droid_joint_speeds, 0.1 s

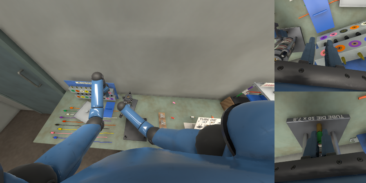R joints -35 16 71 -22 -73 59, 541 11 55, 41 -15 -90, 34 94 0, 13. L joints -4 31 81 0 -112 -42, 608 175 219, 0 0 -100, 72 69 0, 27. Torso joints 785. Base. Camera 104 -14 901, 58 -11 -81, -19 -98 0

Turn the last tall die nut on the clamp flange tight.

[0.01, 0.01, -0.03, 0.00, 0.01, 0.00, 0.70, 0.00, 0.02, -0.04, 0.00, 0.02, 0.00, 0.72, 0.000, 0.000, 0.000, 0.00]
